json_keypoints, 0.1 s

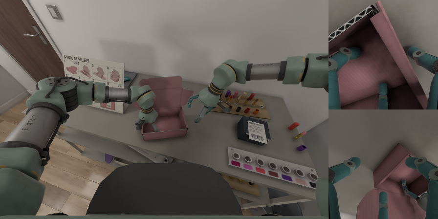R 504 -169 132, 2 26 -96, -25 93 25, 89, tips 0 -53 147, 45 26 147, -45 26 147. L 496 77 17, 1 -2 -100, -12 99 -2, 91, tips 0 56 146, 45 -25 146, -46 -27 147. Base. Head 0 49. Camera 102 -4 616, 66 0 -75, 0 -100 0
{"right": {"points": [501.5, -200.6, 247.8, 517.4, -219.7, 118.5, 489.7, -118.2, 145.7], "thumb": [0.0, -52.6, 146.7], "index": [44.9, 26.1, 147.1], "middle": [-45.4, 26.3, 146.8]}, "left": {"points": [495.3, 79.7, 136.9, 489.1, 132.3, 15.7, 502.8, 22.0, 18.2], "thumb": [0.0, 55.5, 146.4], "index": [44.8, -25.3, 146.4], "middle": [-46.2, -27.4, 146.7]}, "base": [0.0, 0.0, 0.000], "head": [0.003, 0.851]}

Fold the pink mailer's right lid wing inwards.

{"right": {"points": [493.3, -211.0, 247.8, 536.2, -216.7, 123.1, 477.4, -127.4, 147.0], "thumb": [0.0, -52.7, 146.5], "index": [45.5, 26.6, 147.0], "middle": [-46.0, 26.7, 146.7]}, "left": {"points": [494.3, 81.6, 125.6, 488.9, 129.2, 5.6, 500.5, 34.5, 5.5], "index": [35.4, -20.9, 147.3], "middle": [-41.0, -27.6, 147.4]}, "base": [0.0, 0.1, 0.000]}
